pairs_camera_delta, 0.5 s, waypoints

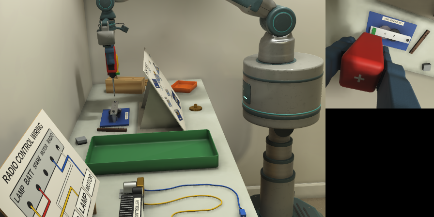R -219 -199 1817, 5 94 35, 2 35 -94, 41. Base. Camera 657, -5 -94 -34

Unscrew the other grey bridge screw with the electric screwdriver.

position x=+1 y=+10 z=+8 rotation rx=+0.4 ry=+0.0 rz=+0.0 grip=-10 | base forward=+0 left=+0 turn_left=+0.0
